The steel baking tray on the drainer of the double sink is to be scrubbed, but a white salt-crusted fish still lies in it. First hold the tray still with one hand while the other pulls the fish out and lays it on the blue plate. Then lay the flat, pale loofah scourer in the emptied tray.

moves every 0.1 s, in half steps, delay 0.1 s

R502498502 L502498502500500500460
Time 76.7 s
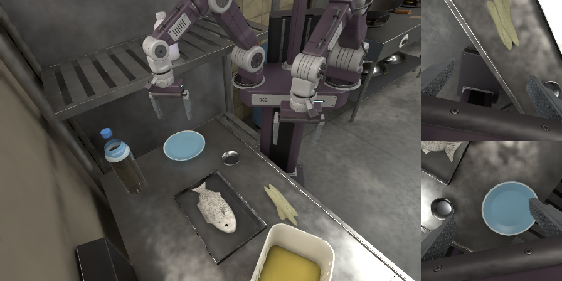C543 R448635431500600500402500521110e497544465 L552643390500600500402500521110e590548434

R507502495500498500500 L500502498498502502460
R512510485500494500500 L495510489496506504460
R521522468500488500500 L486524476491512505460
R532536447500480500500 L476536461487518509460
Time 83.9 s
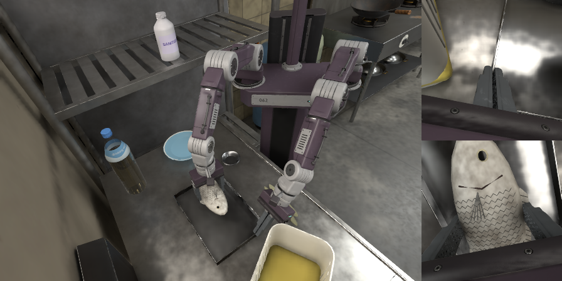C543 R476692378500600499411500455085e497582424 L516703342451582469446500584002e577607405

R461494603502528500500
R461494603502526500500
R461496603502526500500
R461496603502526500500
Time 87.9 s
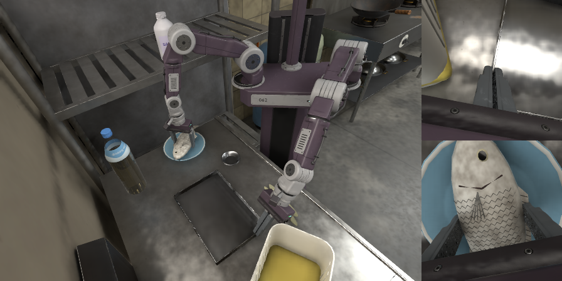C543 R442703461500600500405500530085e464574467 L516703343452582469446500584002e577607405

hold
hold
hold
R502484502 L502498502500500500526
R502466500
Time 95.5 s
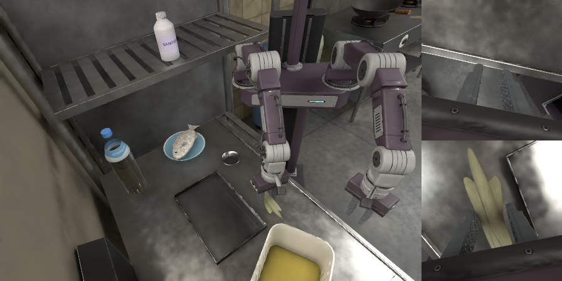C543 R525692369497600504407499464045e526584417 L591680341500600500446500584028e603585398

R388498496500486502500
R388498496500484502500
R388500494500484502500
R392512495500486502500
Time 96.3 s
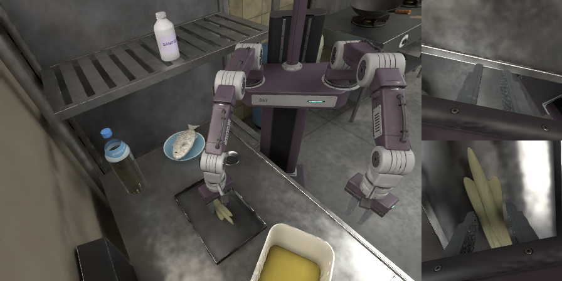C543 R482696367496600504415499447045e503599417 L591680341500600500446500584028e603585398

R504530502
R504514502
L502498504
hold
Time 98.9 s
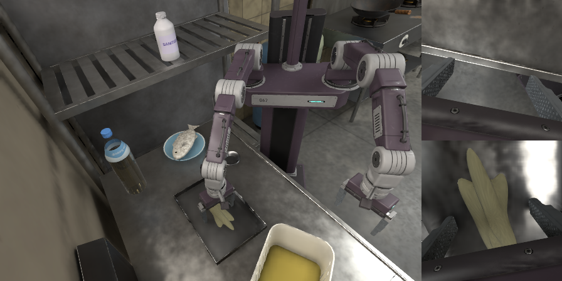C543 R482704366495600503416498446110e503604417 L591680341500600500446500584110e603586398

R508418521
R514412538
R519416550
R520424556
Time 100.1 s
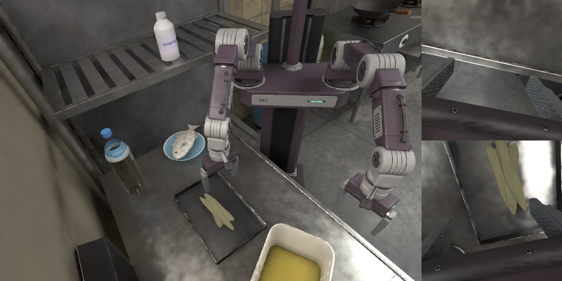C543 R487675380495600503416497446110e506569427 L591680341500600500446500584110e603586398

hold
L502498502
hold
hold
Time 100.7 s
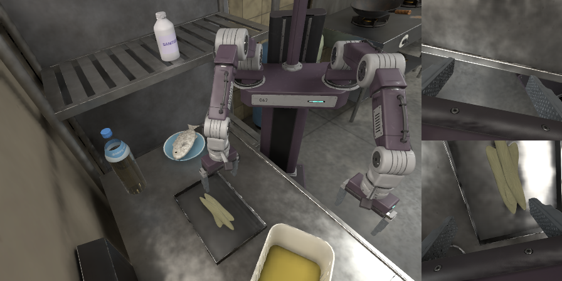C543 R487675380495600503416497446110e506569427 L591680341500600500446500584110e603586398

done
